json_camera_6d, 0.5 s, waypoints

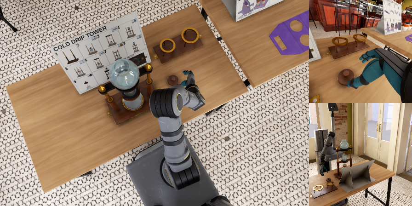R 132 -119 1184, -49 -10 86, 54 -82 21, 68, tips 13 -1 104, 18 80 105, 3 79 105. Base. Camera 1210, 0 -24 -97
{"arm": {"position": [0.132, -0.119, 1.184], "rotation": [-0.687, -0.565, -0.457, 0.536, -0.818, 0.207], "gripper": 0.068, "thumb": [0.013, -0.001, 0.104], "index": [0.018, 0.080, 0.105], "middle": [0.003, 0.079, 0.105]}, "base": [0.000, 0.000, 0.000]}

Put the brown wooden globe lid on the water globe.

{"arm": {"position": [0.123, -0.121, 1.200], "rotation": [-0.685, -0.566, -0.458, 0.537, -0.818, 0.208], "gripper": 0.050, "thumb": [0.013, 0.011, 0.104], "index": [0.018, 0.069, 0.105], "middle": [0.003, 0.068, 0.105]}, "base": [0.000, 0.000, 0.000]}
